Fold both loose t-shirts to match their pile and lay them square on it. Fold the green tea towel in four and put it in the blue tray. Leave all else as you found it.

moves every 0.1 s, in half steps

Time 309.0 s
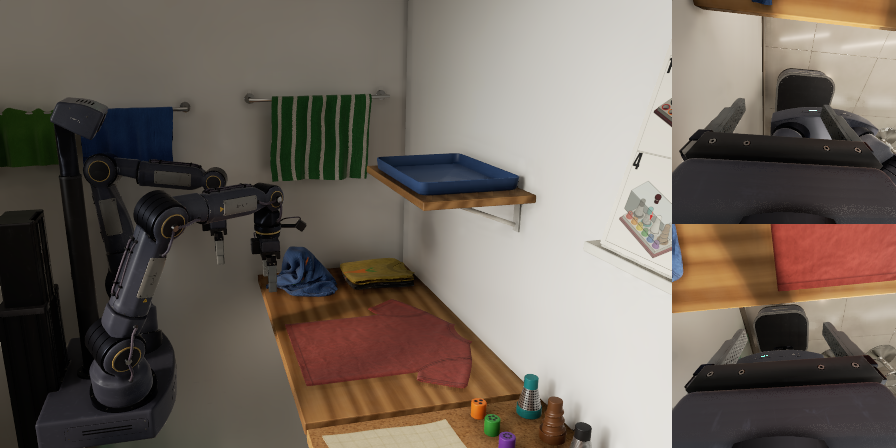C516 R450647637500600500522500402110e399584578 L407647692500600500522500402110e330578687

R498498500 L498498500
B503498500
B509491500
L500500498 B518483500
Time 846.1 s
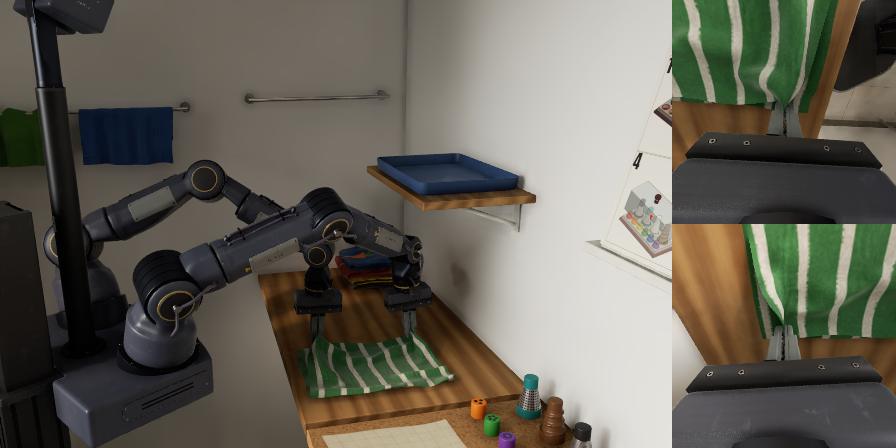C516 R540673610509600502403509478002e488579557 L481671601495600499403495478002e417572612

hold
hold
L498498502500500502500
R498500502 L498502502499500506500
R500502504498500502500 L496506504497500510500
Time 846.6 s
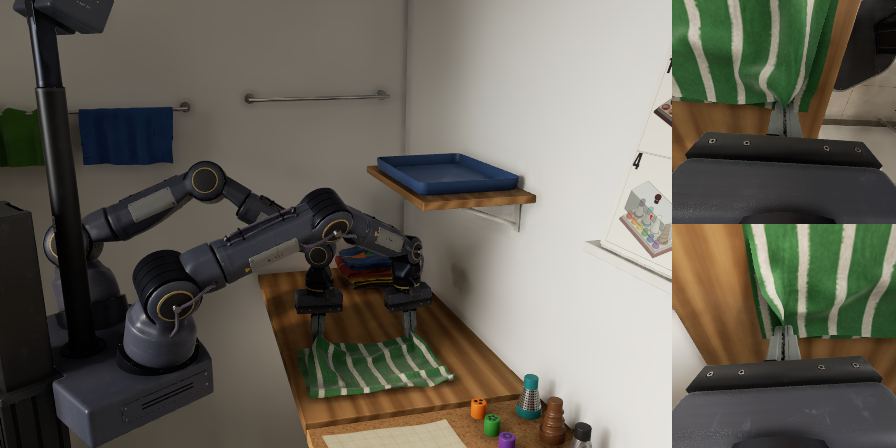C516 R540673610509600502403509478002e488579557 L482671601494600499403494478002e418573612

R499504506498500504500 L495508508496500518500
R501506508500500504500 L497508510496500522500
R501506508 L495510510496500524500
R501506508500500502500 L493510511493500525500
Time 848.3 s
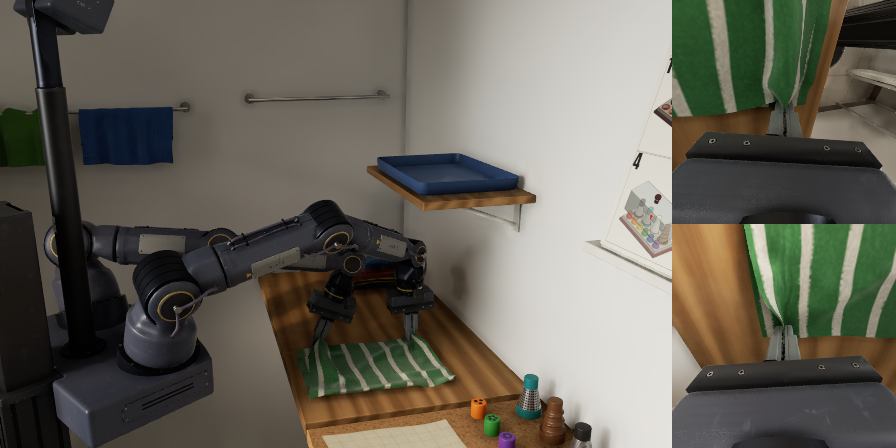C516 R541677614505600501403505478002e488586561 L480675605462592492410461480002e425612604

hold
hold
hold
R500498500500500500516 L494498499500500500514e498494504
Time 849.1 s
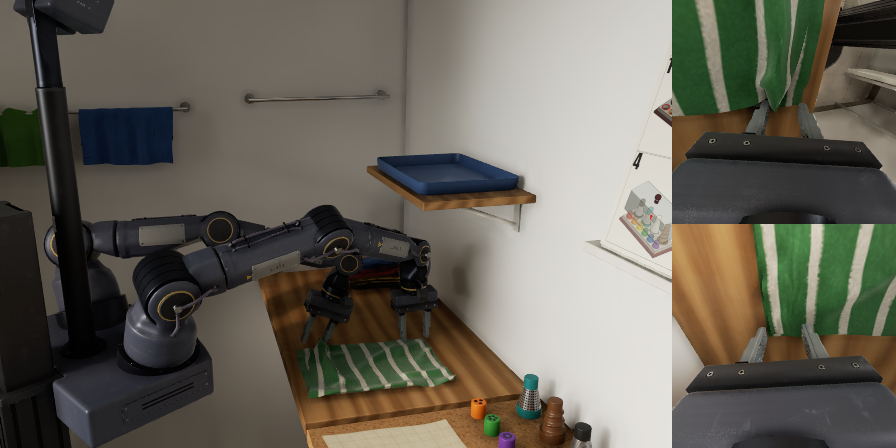C516 R544677614505600501403505478050e488589562 L478675605461592492410460480040e425602608

R516496504 L484492498
R514496503 L486494499
hold
hold
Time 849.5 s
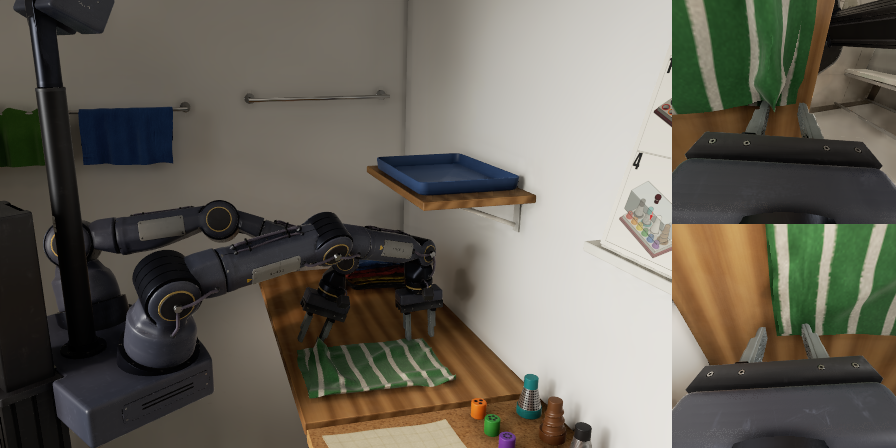C516 R547676615505600501403505478050e488594564 L477674604461592492410460480040e424596610

hold
hold
hold
hold
hold
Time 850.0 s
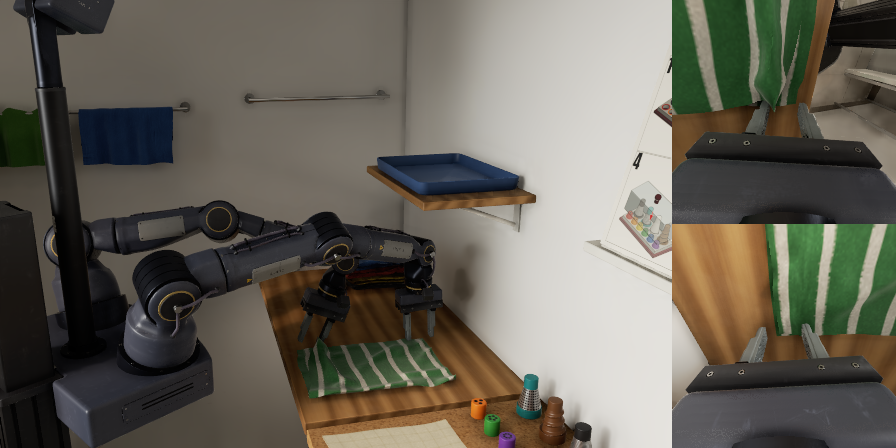C516 R547676615505600501403505478050e488594564 L477674604461592492410460480040e424596610

R496486502 L497486506501500494500
R496472504500500498500 L499476510501500490500
R496460504500500496500 L501464510503498486500
R496458500503498494497 L503460506506498482500
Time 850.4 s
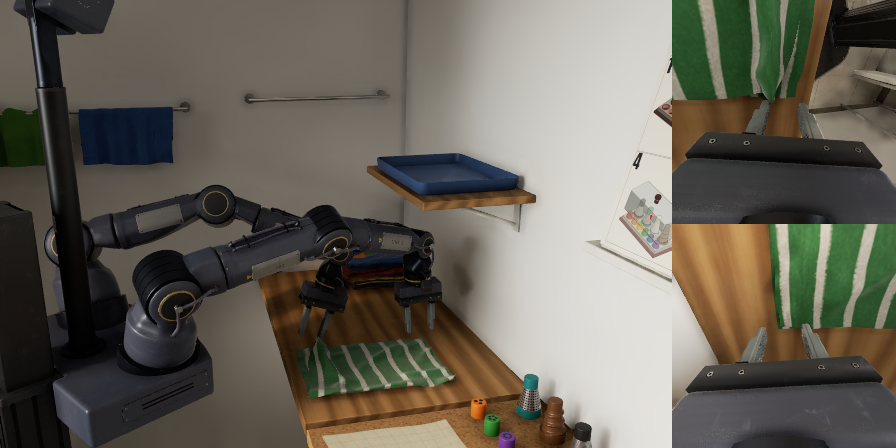C516 R547671616507600502403507478050e487590564 L477669606469595493408468478040e422588613

R494462483507494495500 L506460499508496481500
R493466465509492493500 L507462489510494481500e481438488
R491470451511492493500 L508464481512494479500
R486474442511492493495 L509466475512494479500
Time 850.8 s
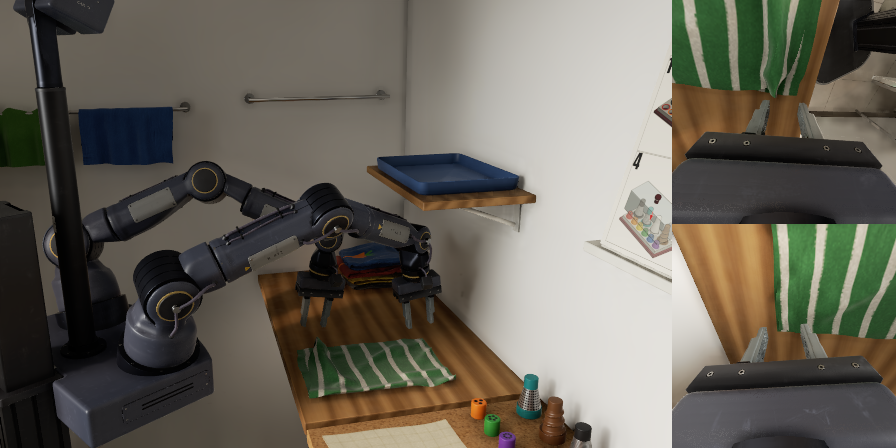C516 R546664608512599509405514473042e488576553 L479661603483599500405484473040e418573611

R486476440509492493500e499448428 L506470477512494481500
R486476440509492493500 L504472478510494481500
R487478446507492495500 L502474478508492485500
R487476448505490494497 L502472478507490489497
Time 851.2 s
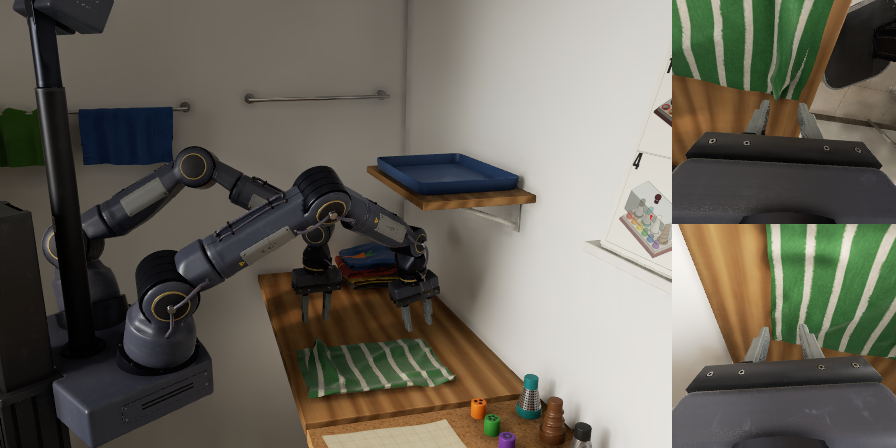C516 R543659595516598516407520468039e486564538 L481655598496600507406498467040e414563606

R489478451504488496500 L502474480507490491500
R489478447506488497500 L502476480507490489500
R487480446506488497500 L500478480507490489500
R487480448505488494500 L500478480505490490500
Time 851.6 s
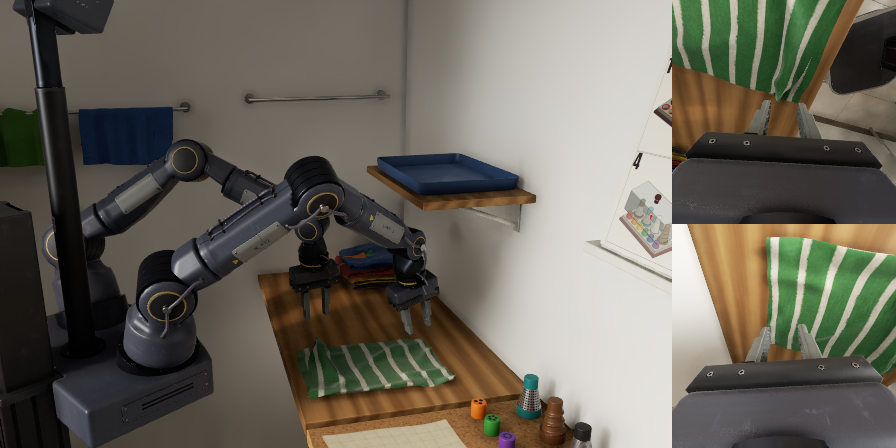C516 R541655584517596521411524461039e483558527 L482650594502599512409507460037e411558601

R487480450505490494500 L500480480505490490500
R489484453504490496497 L502482482505490490500
R490488461502492498500 L499486486505492492500
R493490473502494498500 L499490490503496494500
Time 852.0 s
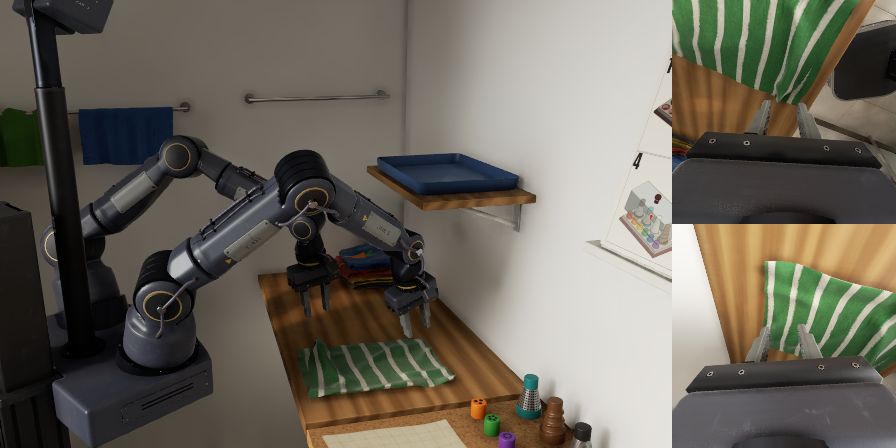C516 R540652575518595525415528456039e480553517 L483647590508598516412514454037e409555597

R495494487 L498496496502498496500
R496496496
hold
hold
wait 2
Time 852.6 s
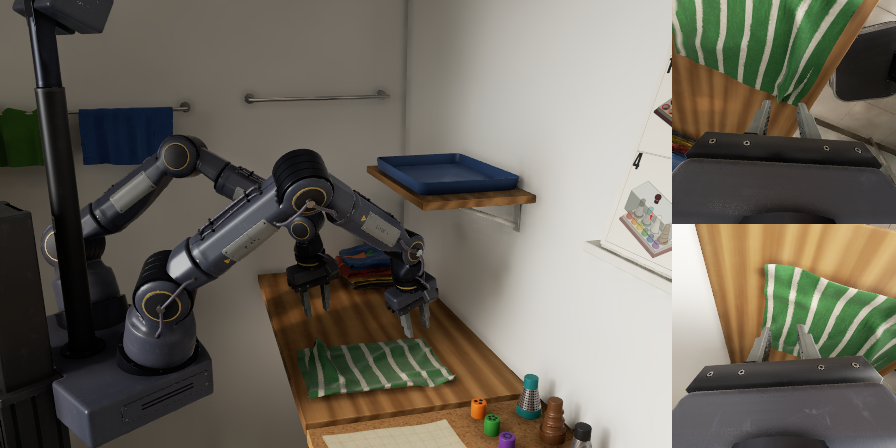C516 R540652573518595525415528455036e479553516 L483647590509598516413515454037e409554596

L500504502498504502500
L501514506496506502506
L503526508494510503500
L503532510494514503511
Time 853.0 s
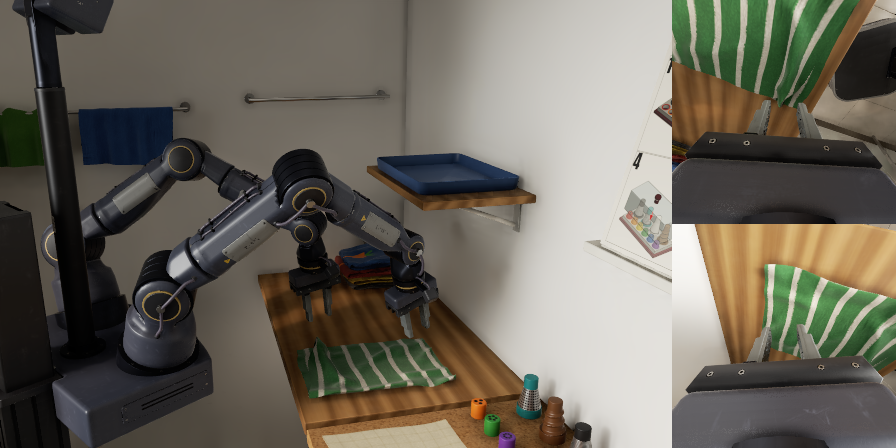C516 R540652573518595525415528455036e479553516 L484650591507599513410512458037e410557598

L505536509492516503500
R496498500 L505538509492516503508
L503538508491518505500
L501538506491518505504
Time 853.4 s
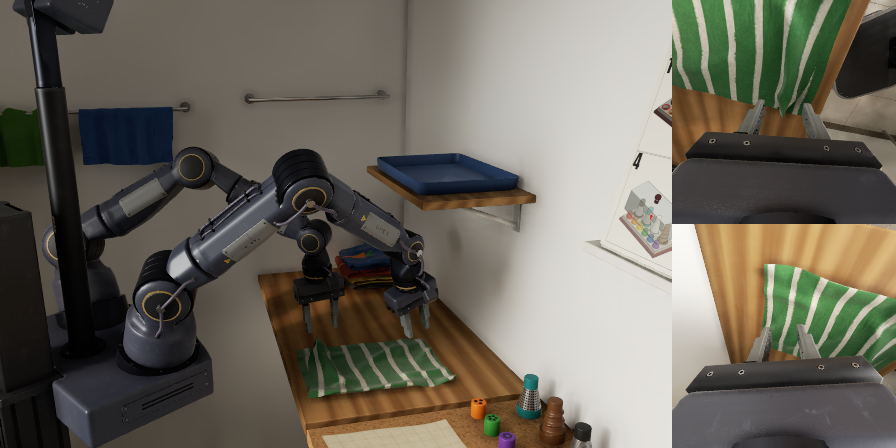C516 R539652573518595525415528455036e479553516 L485660593505600506405506470058e414563603

L502540504492516503500
L502540502492514503500
L502540502
L500540502
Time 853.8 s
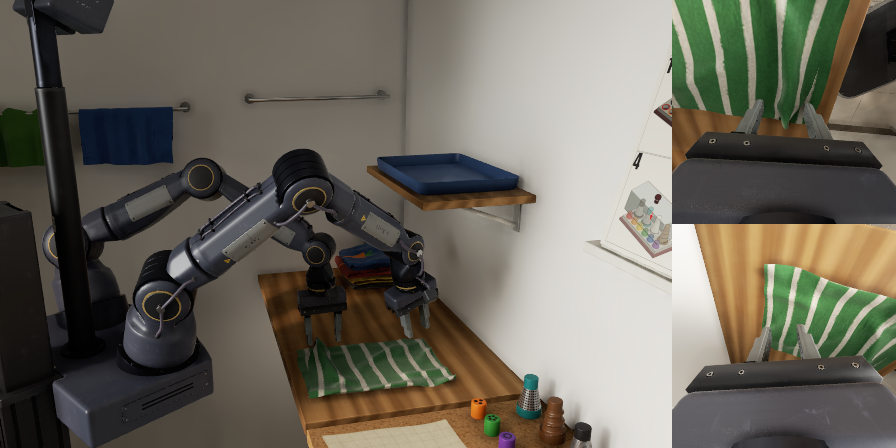C516 R539652573518595525415528455036e479553516 L486669594503600501403503478058e417570607

L500536500
L498534500
L498530500
L498520500
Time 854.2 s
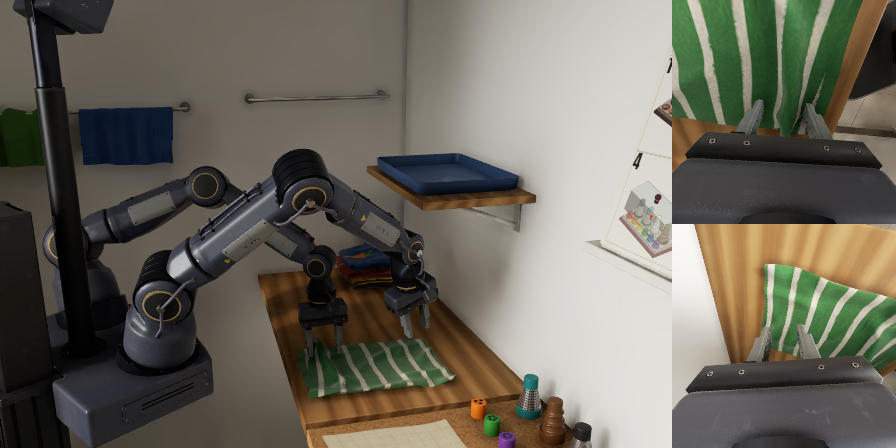C516 R539652573518595525415528455036e479553516 L487676594503600501403503478058e419575607

L498510500
hold
hold
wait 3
L496500500
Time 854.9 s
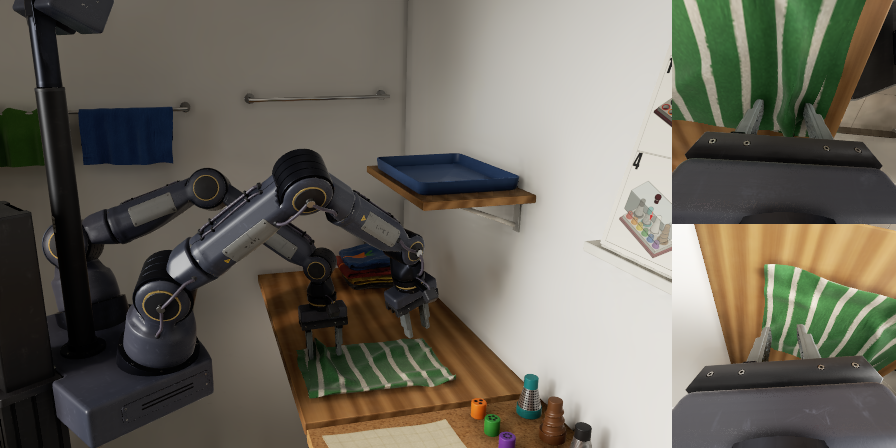C516 R539652573518595525415528455036e479553516 L487677594503600501403503478058e420576607

L496502500
hold
L498502500
hold
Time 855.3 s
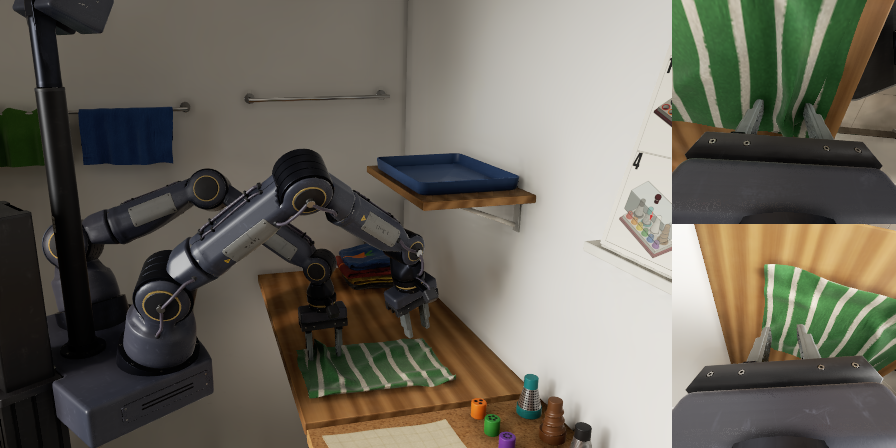C516 R539652573518595525415528455036e479553516 L486678594503600501403503477058e420576607

hold
L498500502500500500505
L498502502
hold
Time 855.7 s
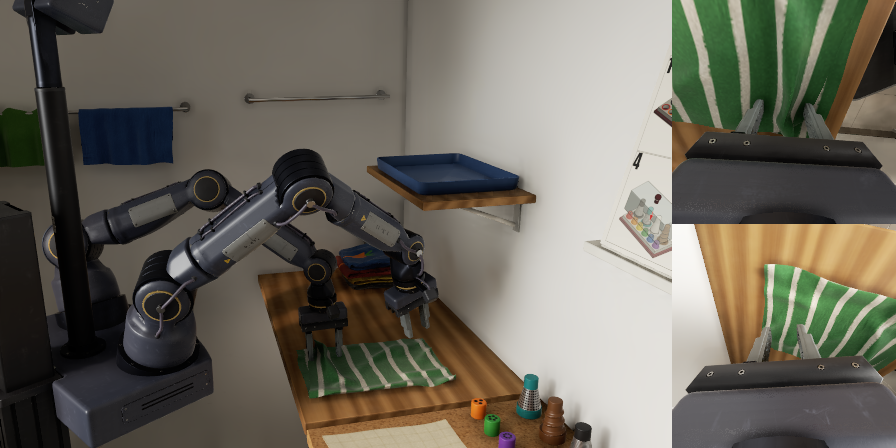C516 R539652573518595525415528455036e479553516 L487678594503600501403503478058e420577607

L496502500
hold
hold
L496500500500500500506
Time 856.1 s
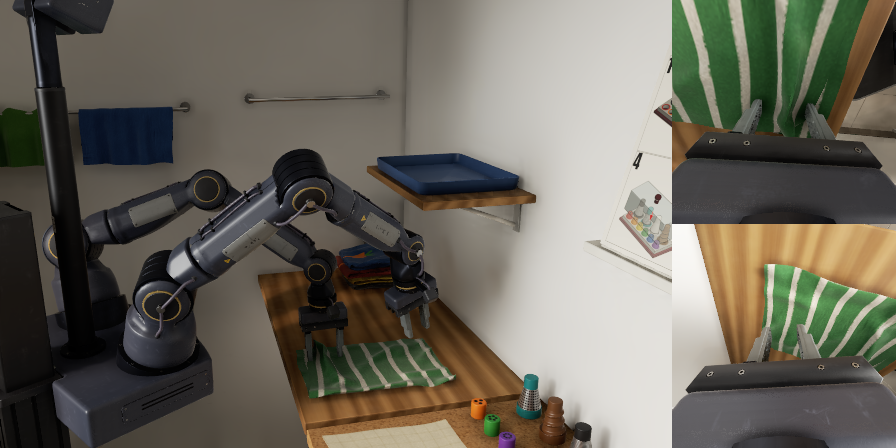C516 R539652573518595525415528455036e479553516 L487678594503600501403503477068e420577607

L494500499
L490502497500500498505
L490502497
L490502499500502500505
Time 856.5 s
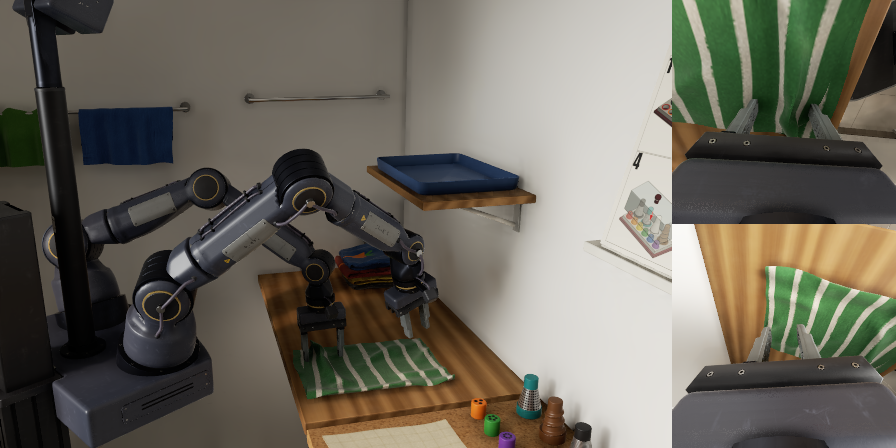C516 R539652573518595525415528455036e479553516 L486678593503600501403503477073e420576607

L490500499
L490500499500500500506
L490500499
L490500499
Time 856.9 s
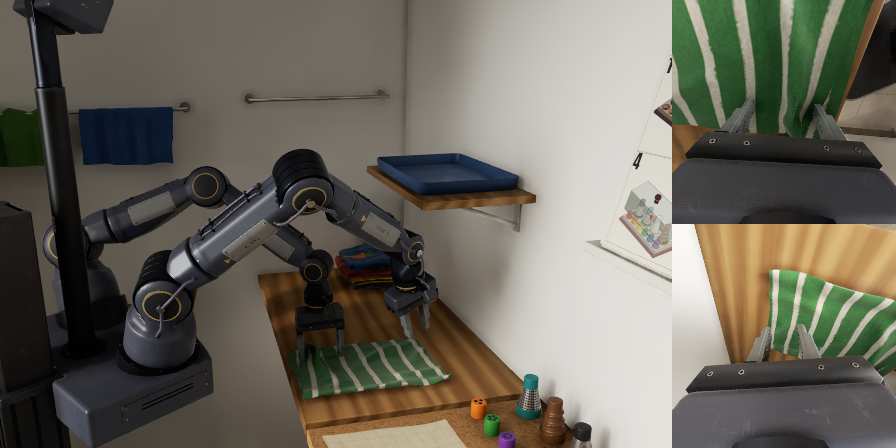C516 R539652573518595525415528455036e479553516 L484678593503600500403503478084e419575607

L490500499
hold
hold
hold
R496498502498496500503 L496486500
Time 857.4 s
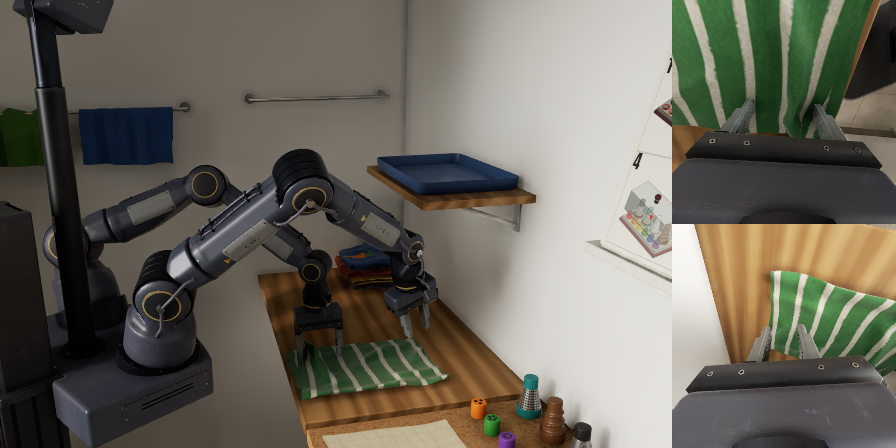C516 R539652573518595525415528455036e479553516 L483678593503600500403503478084e419574607

R496500502496494500507 L498470500
R492502503494490499500 L500452500500500498500
R490504503492484499508 L498444502500500498495
R487506507490478499500 L496448502500498498500
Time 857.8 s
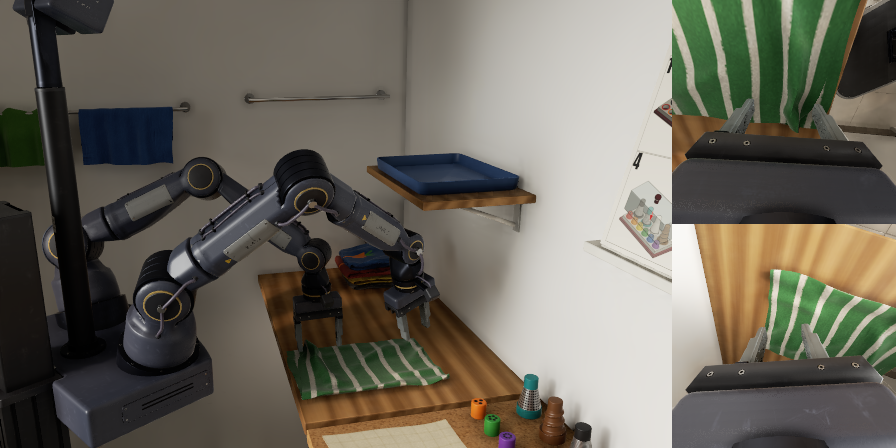C516 R539653574517596523419526447051e480553517 L483670593503600501403503478084e417569608

R485506509490474499507 L491458505500498500492
R481506508490472499500e510512503 L485468511500496500500
R477508510490470499508 L480472518500496498500
R473512509490468499500 L474476523500496498492
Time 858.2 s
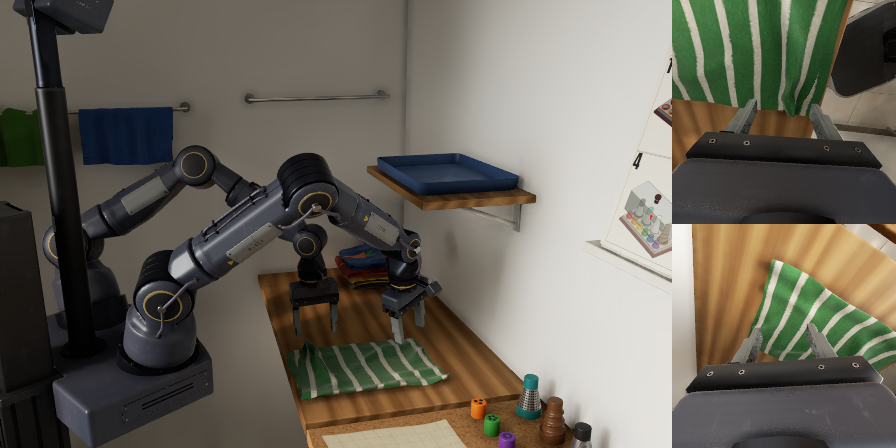C516 R535655576513597518433522429066e481555518 L481662596504600501403504475076e413562609

R473510511490468499508 L471478527500496498500
R471510511490468501500 L469480529500496498492
R469512511490468499507 L467482531500496498500
R469514511490468499500 L465484533500494498493
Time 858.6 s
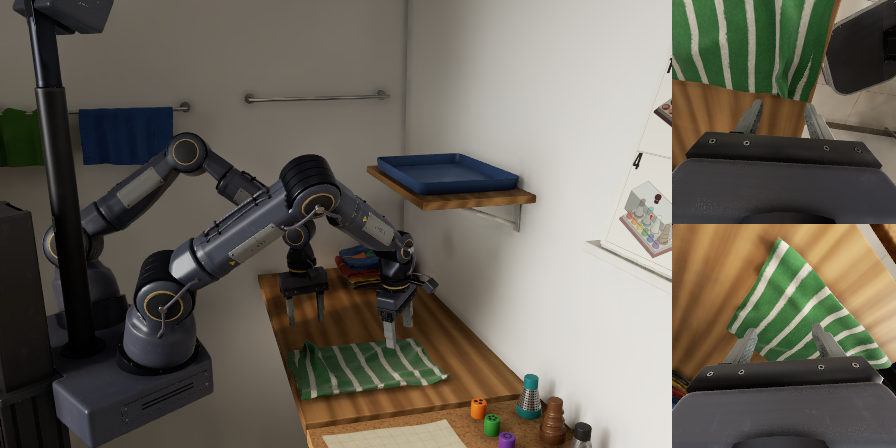C516 R529658578509599514452517414081e482556520 L475658602506600501404506473060e407555613

R469514511490468499508 L465486533500494498500
R467514511490468501500 L465488531500494498495
R469512511490468501506 L467490527500494498491
R467514509492468501500e509514507 L467490527500494498500
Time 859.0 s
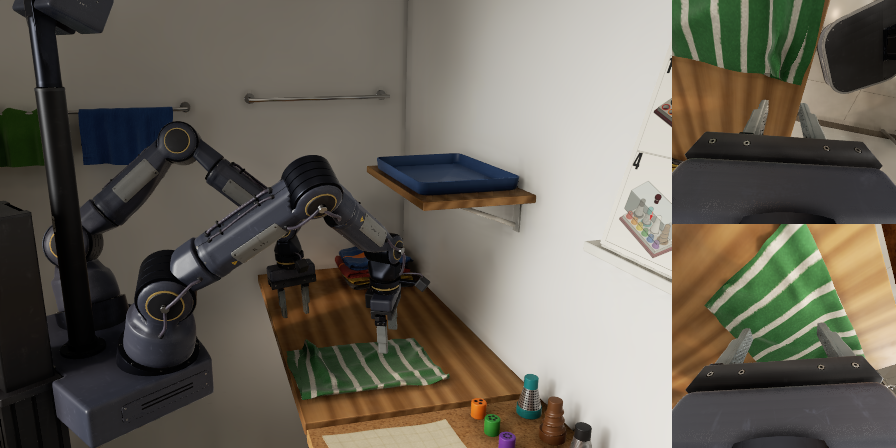C516 R524661580507599509472510405094e483557523 L469656608507600501405507469044e402550617

R463516510494468503507 L467492529500492496497
R463516510494468503500 L465492531500492496500
R463516510492468503506 L465492531500492496496
R465520509492468503500 L467494527500492496500
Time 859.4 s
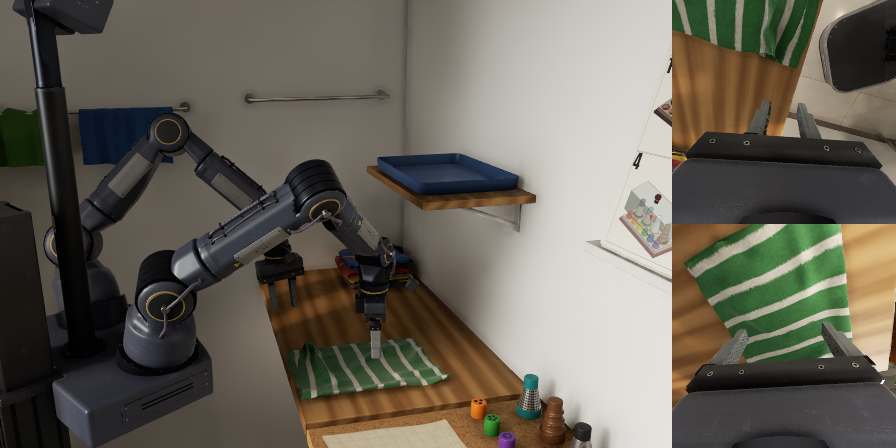C516 R515665583502600504499504400108e484559525 L461654615510599502408510463037e395545621

R467524507494468503500 L467496525500492496500
R474532503496474502500 L470498521500490498500
R480538502498482502500 L472498517498490498500
R486538501498488502500 L479498512498492496500
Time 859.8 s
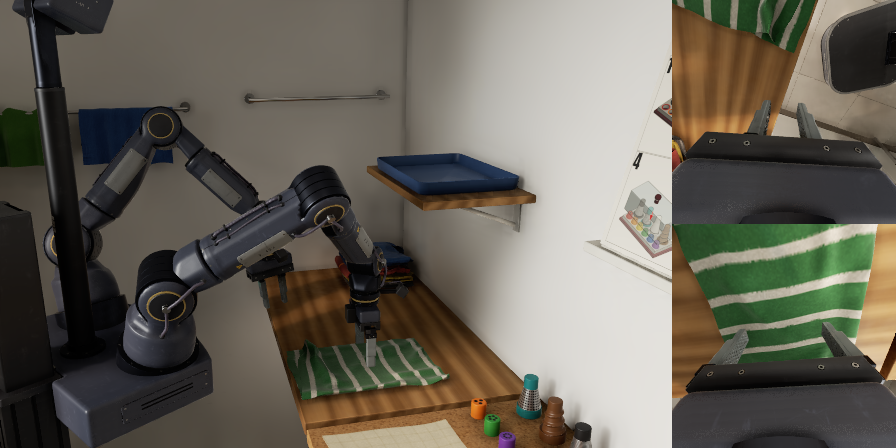C516 R510673584500600500519500402108e487563528 L455654619512599503411512456037e391542623

R490530501500492500500 L483500508500494498500
R494516499
L496498502500498500500
R498498500 L498498500
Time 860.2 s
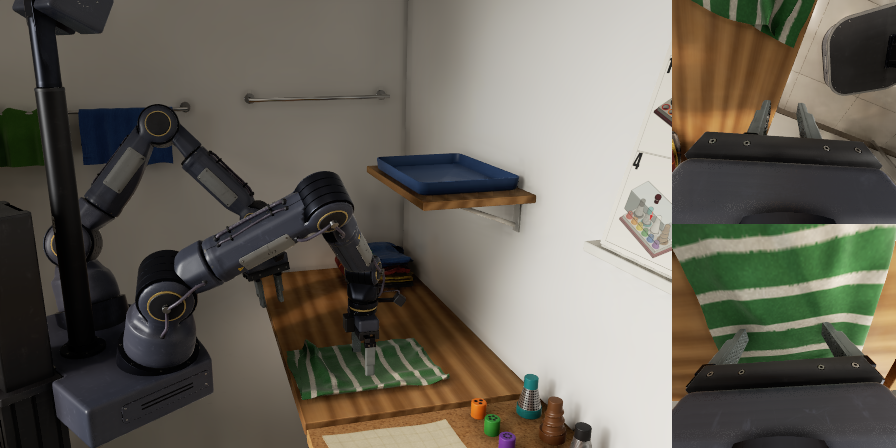C516 R509677584500600500522500402108e488565529 L453654620513599503412513454037e389541623

hold
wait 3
R498498502
hold
hold
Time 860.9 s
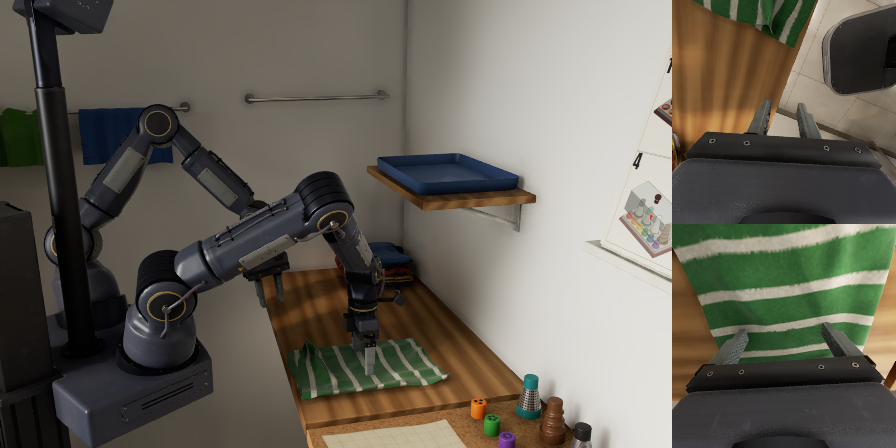C516 R509677584500600500522500402108e488565530 L453654620513599503413513453037e389541623

R498498500
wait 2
R498500500
R498502500
R498502500
R498500500
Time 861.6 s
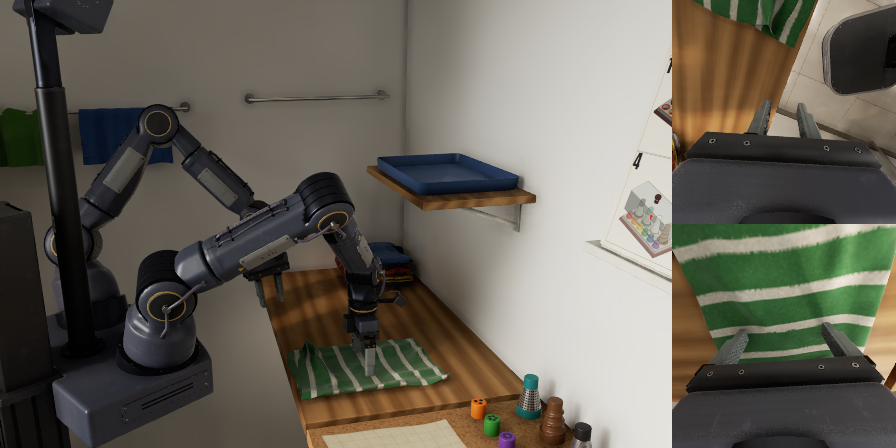C516 R509678584500600500522500402108e488566530 L453654620513599503413513453037e389541623

R498500500
R498502500
R498502500
R498502500
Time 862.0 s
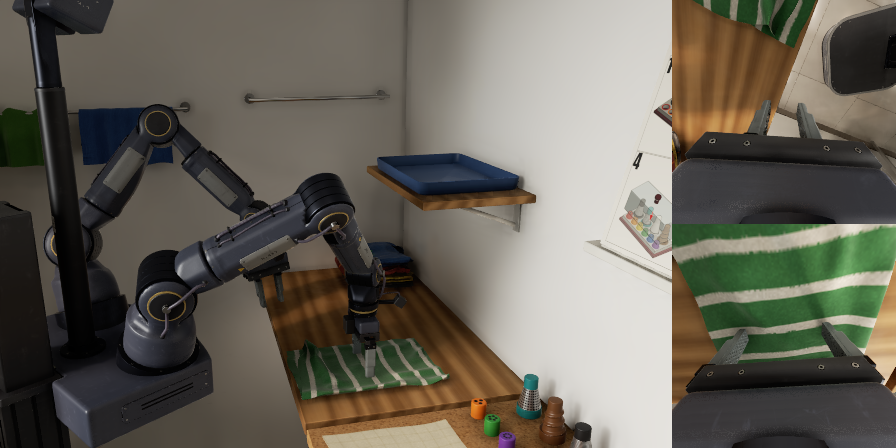C516 R509678584500600500522500402108e488566530 L453654620513599503413513453037e389541623

hold
R496500500
hold
hold
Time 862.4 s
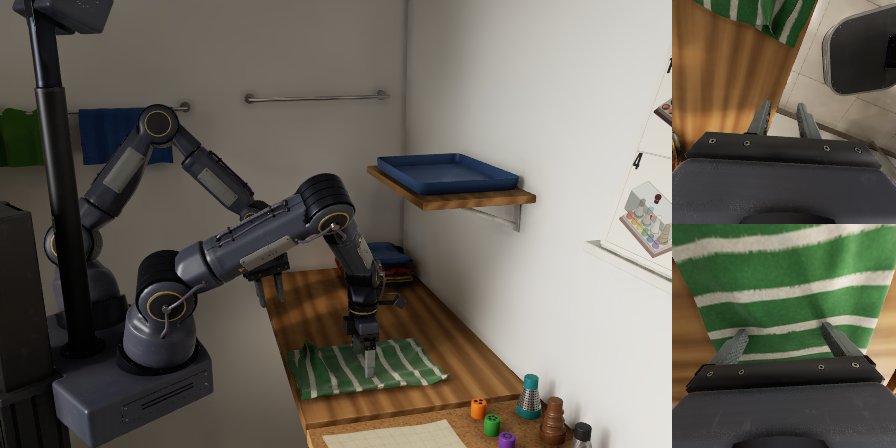C516 R509679584500600500522500402108e488566530 L453654620513599503413513453037e389541623

hold
R498500500
hold
R498502500
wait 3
R494502499
R490502497
R482502496
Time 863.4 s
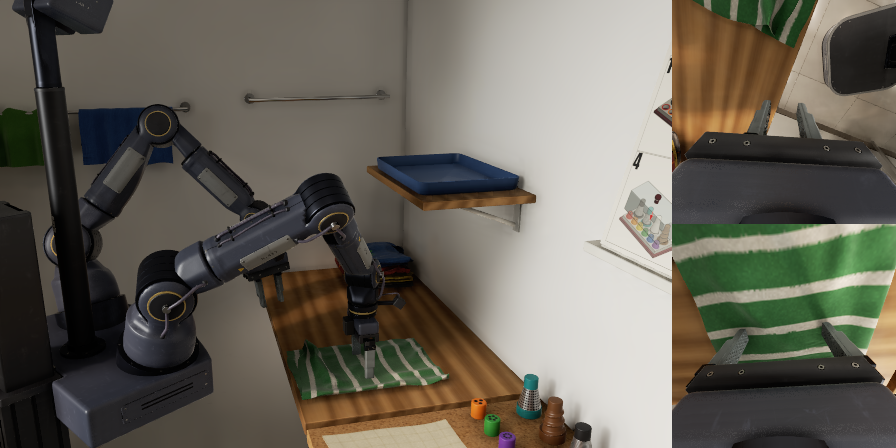C516 R509679584500600500522500402108e488566530 L453654620513599503413513453037e389541623

R473502493
R467500493
R467502493
R466502495
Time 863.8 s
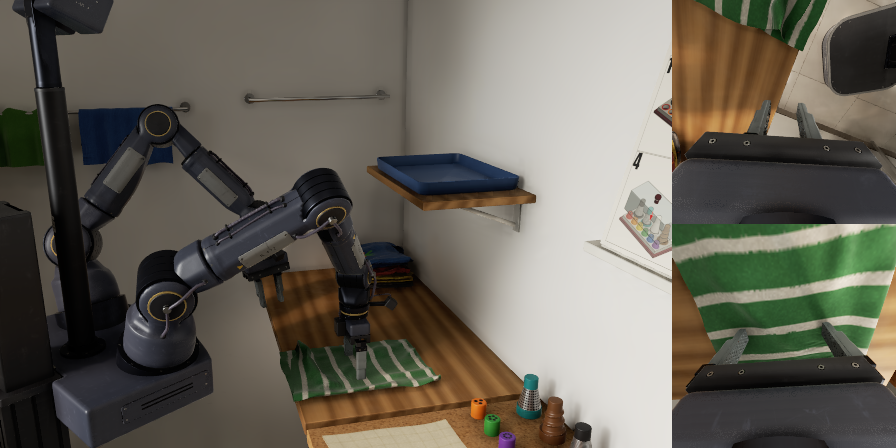C516 R504679583500600500522500402108e487564530 L453654620513599503413513453037e389541623

R467502493
R467502493
R465502492
R465502492
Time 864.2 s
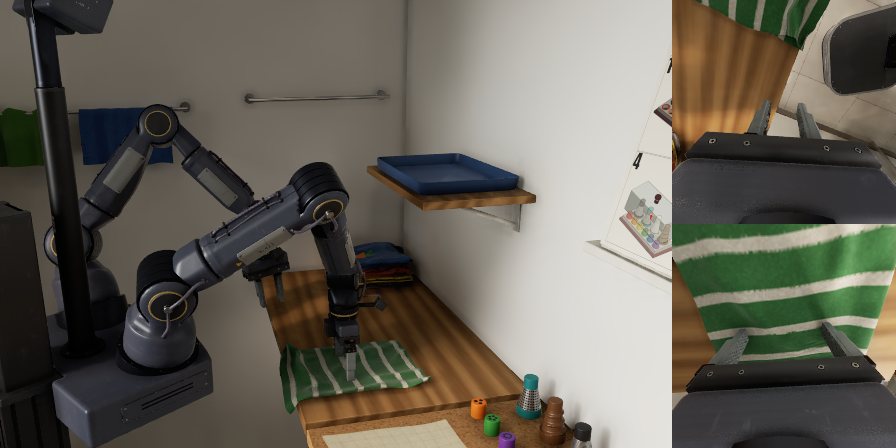C516 R497679581500600500522500402108e485561531 L453654620513599503413513453037e389541623

R465502492
R465502492
R465502492
R467502493
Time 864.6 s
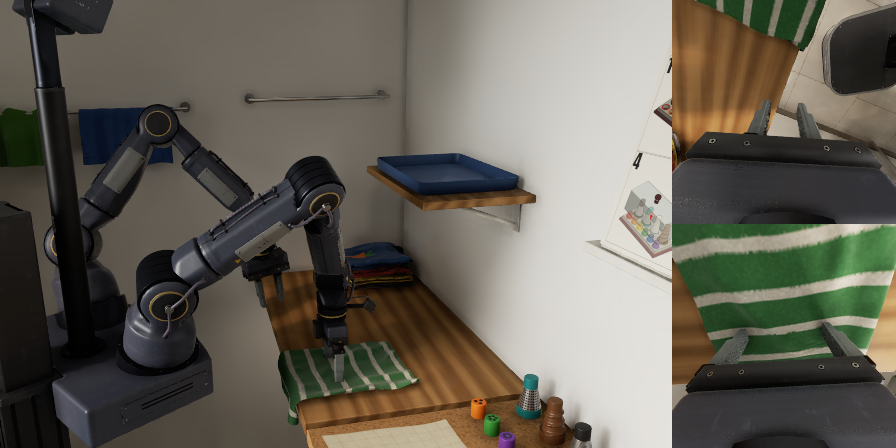C516 R492679580500600500522500402108e484558532 L453654620513599503413513453037e389541623

R469502493
R470502495
R476502496
R484502496
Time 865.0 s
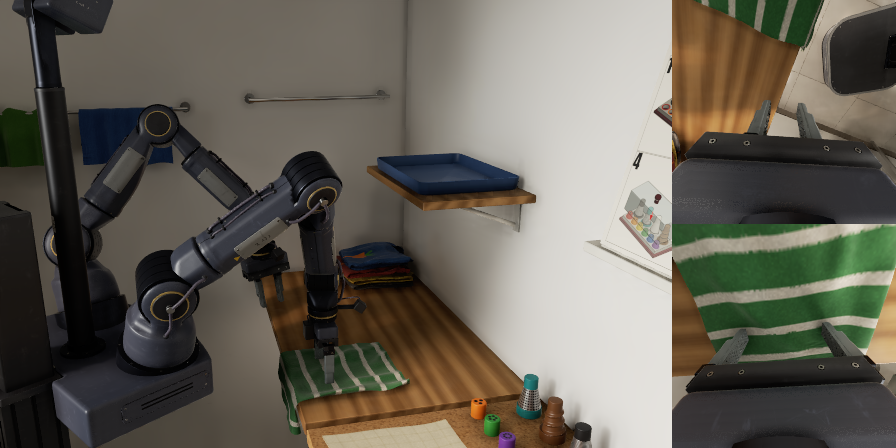C516 R486679579500600500522500402108e482556533 L453654621513599503413513453037e389541623

hold
R494502499
hold
hold
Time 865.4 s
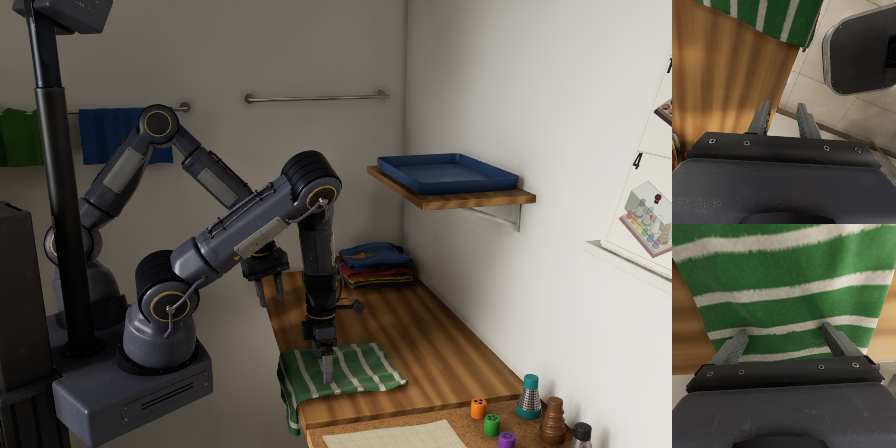C516 R485679578500600500522500402108e482556533 L453654621513599503413513453037e389541623

hold
hold
hold
hold
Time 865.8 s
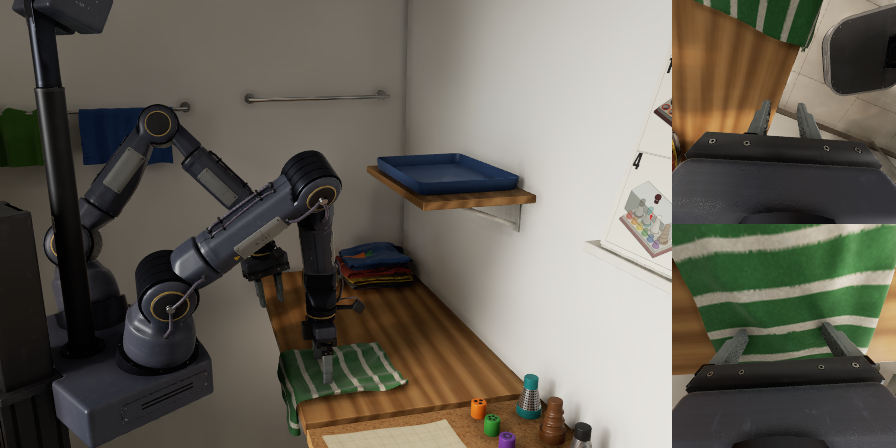C516 R485679578500600500522500402108e482556533 L453654620513599503413513453037e389541623

hold
hold
hold
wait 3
R500500500
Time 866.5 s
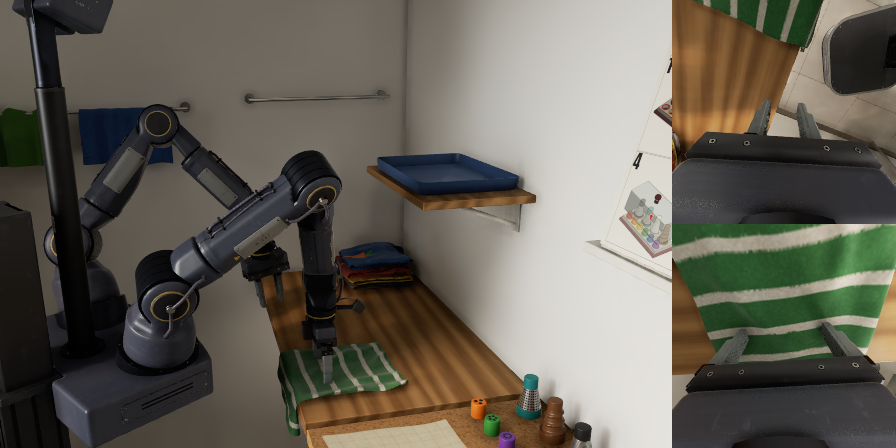C516 R485679578500600500522500402108e482556533 L453654621513599503413513453037e389541623

R506502503
R516502504
R523500506
R529502507
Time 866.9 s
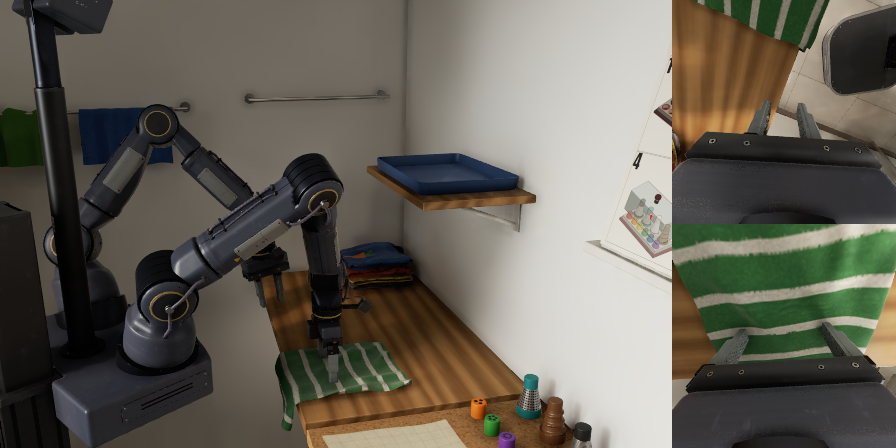C516 R489679579500600500522500402108e483558532 L453654621513599503413513453037e389541623

R531502507
R532500505
R529500507
R531502507
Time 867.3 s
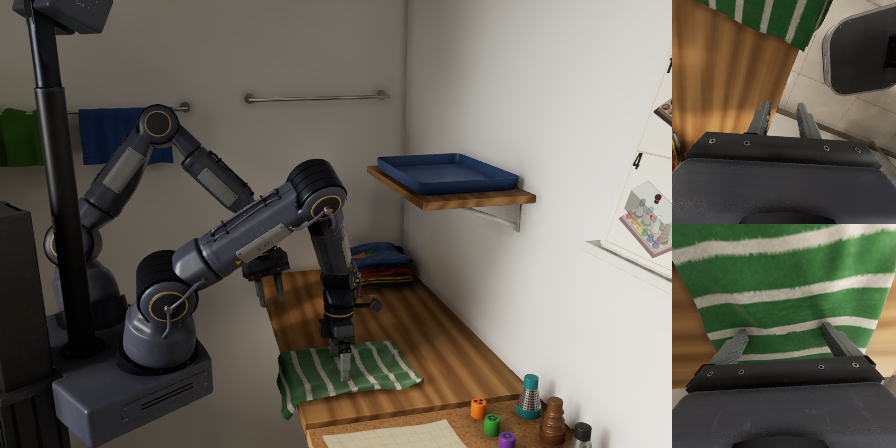C516 R496679581500600500522500402108e485560531 L453654621513599503413513453037e389541623

R531502507
R531500507
R531500507
R531502507
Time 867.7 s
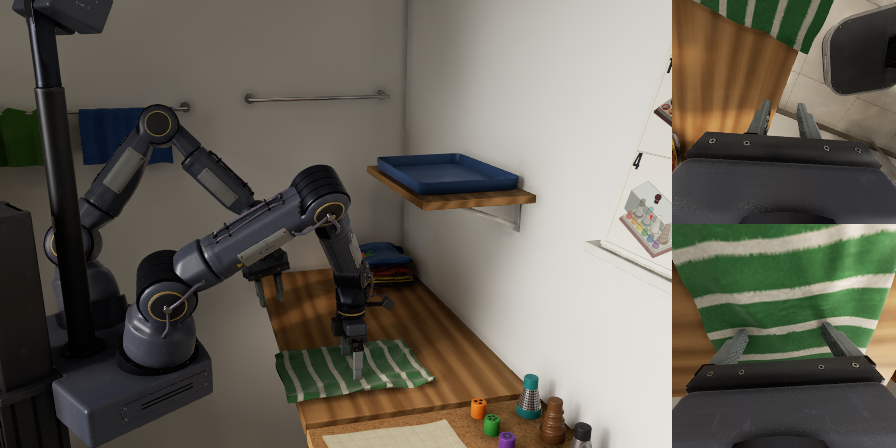C516 R503679583500600500522500402108e486563531 L453654621513599503413513453037e389541623

R530502505
R530500505
R527500507
R523502506
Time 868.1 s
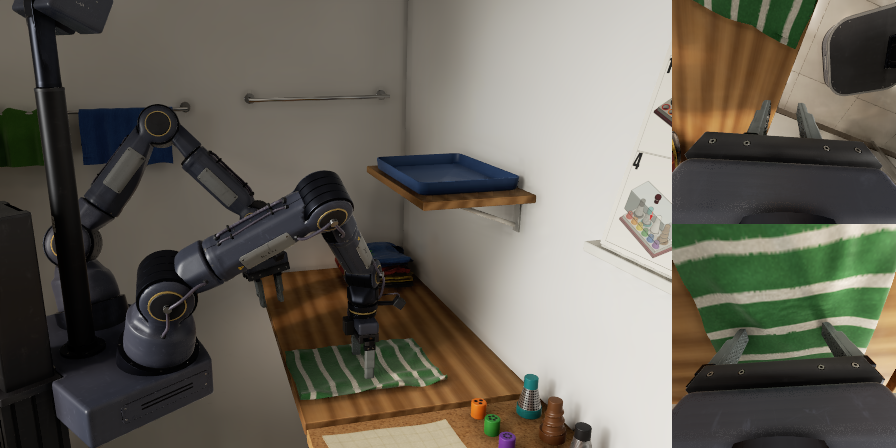C516 R509679584500600500522500402108e488565532 L453654620513599503413513453037e389541623

R516500504
R510500501
hold
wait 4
R496502500
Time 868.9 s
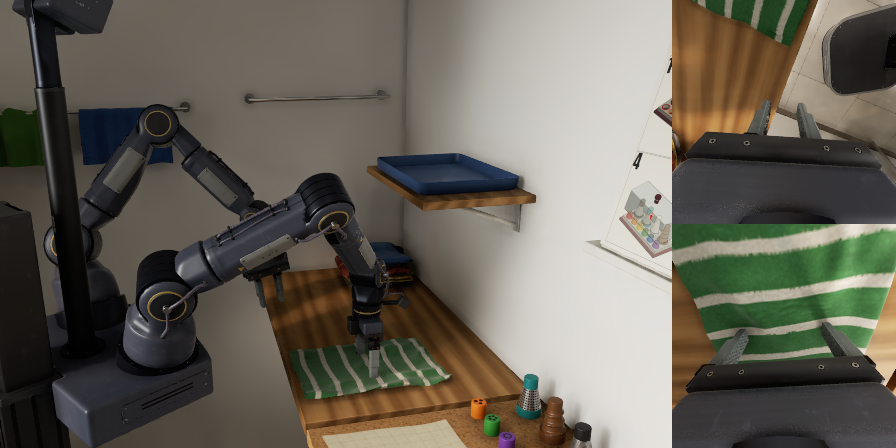C516 R512679584500600500522500402108e488566532 L453654620513599503413513453037e389541623

R490502499
R484502498
R478500496
R474500495
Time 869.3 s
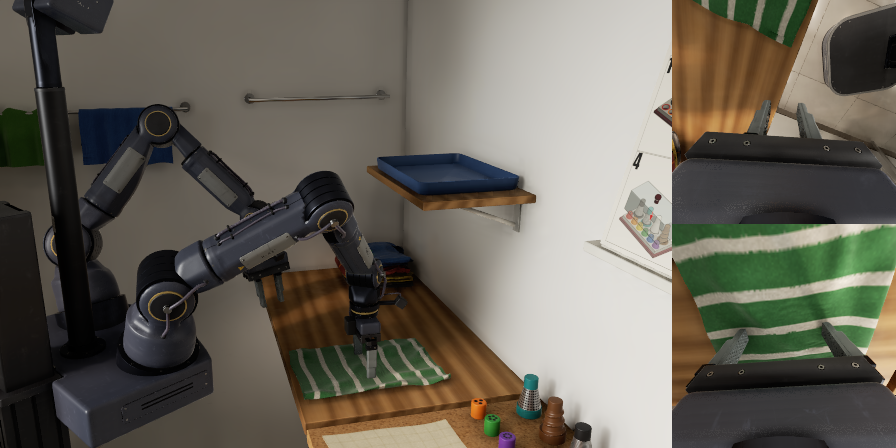C516 R509679584500600500522500402108e488565532 L453654621513599503413513453037e389541623

R472502495
R472502495
R473500493
R475502493
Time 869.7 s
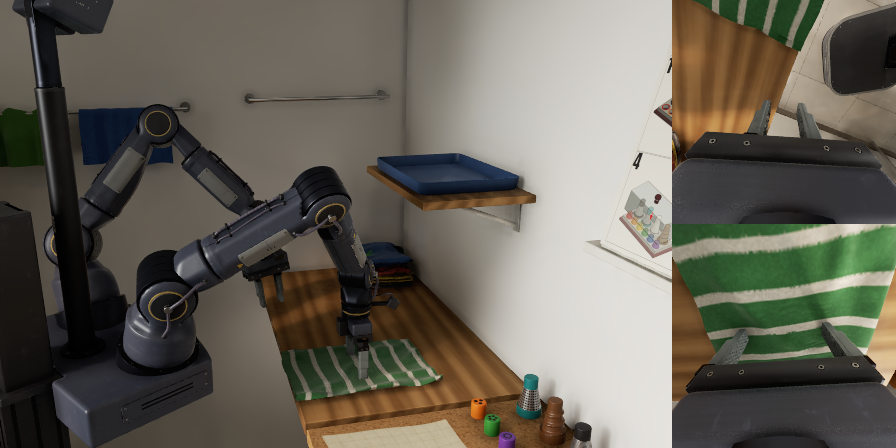C516 R505679583500600500522500402108e486563532 L453654620513599503413513453037e389541623

R478502496
R482500496
hold
hold
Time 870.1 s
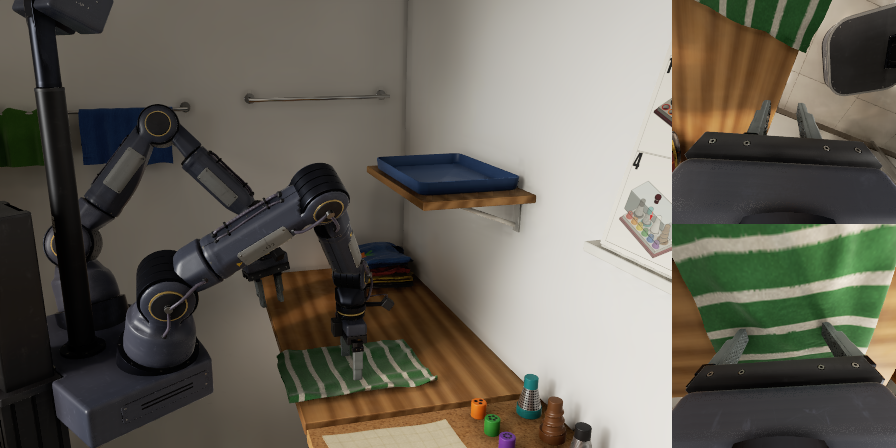C516 R502679582500600500522500402108e486562532 L453654621513599503413513453037e389541623

hold
R496488500500498500500
R496474500
R496460502500496500500
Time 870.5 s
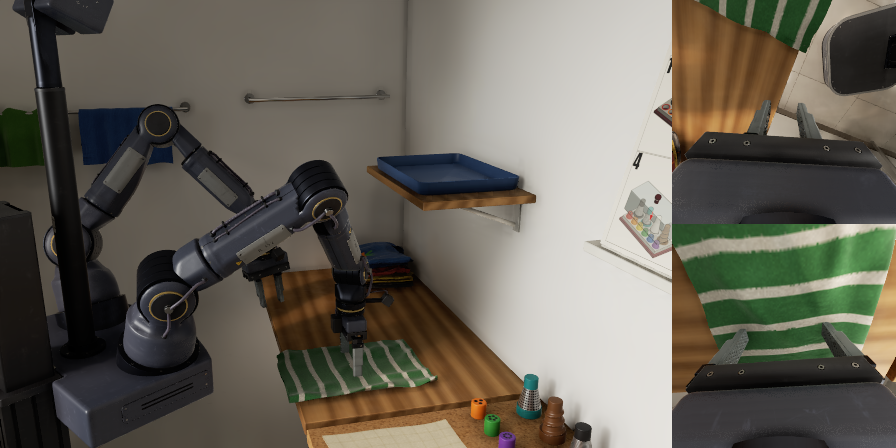C516 R502675582500600500523500403108e485560531 L453654620513599503413513453037e389541623

R496452500500492500495
R494450499500486498500
R492452499499480494492
R490456501499476492491
